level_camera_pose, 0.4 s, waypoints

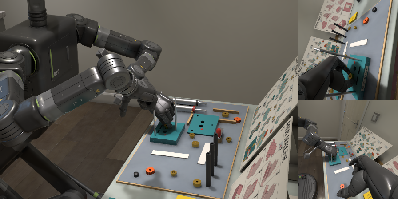R -67 576 1094, -19 93 33, 86 -1 51, 56, tips 15 -2 125, 15 95 125, 6 44 74, -10 40 66, -22 39 60. L 23 775 1333, 36 91 19, -57 6 82, 7, tips 15 -30 124, 16 -59 126, 7 -45 63, -10 -42 56, -22 -42 51. Base. Camera 821, -3 45 89, 100 6 0
R483644524481593533586499551056t500500500i500500500m500500500r500500500l500500500 L506694583536591519443506582007t500500500i500500500m500500500r500500500l500500500 B500500500

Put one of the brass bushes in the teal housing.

R483644524481593532586499551055t500500499i500499500m500500501 L506694583536591519443506582011t500503500i500497500r500501500l501501501
